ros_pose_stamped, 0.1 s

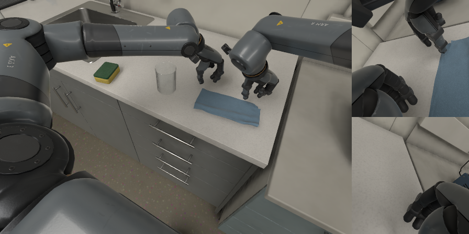R 633 36 48, 2 2 -100, 79 -61 0, 32, tips 17 22 123, 26 71 124, 6 71 125, -13 40 66. L 616 195 60, 0 1 -100, -77 64 1, 32, tips 17 -22 123, 26 -72 125, 6 -71 125, -13 -40 66. Camera 115 38 489, 53 31 -79, 50 -87 0
right_pose: {position: {x: 0.6334, y: 0.0358, z: 0.0481}, orientation: {x: -0.898, y: -0.440, z: -0.011, w: 0.004}}
right_gripper: {position: 0.0322}
right_thumb: {thumb_x: 0.0171, thumb_y: 0.0222, thumb_z: 0.1232}
right_index: {index_x: 0.0257, index_y: 0.0709, index_z: 0.1243}
right_middle: {middle_x: 0.0056, middle_y: 0.0709, middle_z: 0.1246}
right_ring: {ring_x: -0.0131, ring_y: 0.0403, ring_z: 0.0665}
left_pose: {position: {x: 0.6157, y: 0.1946, z: 0.0596}, orientation: {x: -0.423, y: 0.906, z: 0.007, w: 0.001}}
left_gripper: {position: 0.0324}
left_thumb: {thumb_x: 0.0170, thumb_y: -0.0224, thumb_z: 0.1234}
left_index: {index_x: 0.0258, index_y: -0.0718, index_z: 0.1251}
left_middle: {middle_x: 0.0056, middle_y: -0.0707, middle_z: 0.1249}
left_ring: {ring_x: -0.0131, ring_y: -0.0399, ring_z: 0.0664}

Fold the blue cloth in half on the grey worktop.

right_pose: {position: {x: 0.6336, y: 0.0382, z: 0.0459}, orientation: {x: -0.928, y: -0.372, z: -0.015, w: 0.003}}
right_gripper: {position: 0.0326}
right_thumb: {thumb_x: 0.0173, thumb_y: 0.0223, thumb_z: 0.1232}
right_index: {index_x: 0.0258, index_y: 0.0708, index_z: 0.1243}
right_middle: {middle_x: 0.0056, middle_y: 0.0706, middle_z: 0.1243}
right_ring: {ring_x: -0.0132, ring_y: 0.0403, ring_z: 0.0666}
left_pose: {position: {x: 0.6169, y: 0.1930, z: 0.0594}, orientation: {x: -0.359, y: 0.933, z: 0.007, w: 0.001}}
left_gripper: {position: 0.0328}
left_thumb: {thumb_x: 0.0172, thumb_y: -0.0223, thumb_z: 0.1234}
left_index: {index_x: 0.0262, index_y: -0.0725, index_z: 0.1245}
left_middle: {middle_x: 0.0056, middle_y: -0.0702, middle_z: 0.1243}
left_ring: {ring_x: -0.0133, ring_y: -0.0401, ring_z: 0.0660}
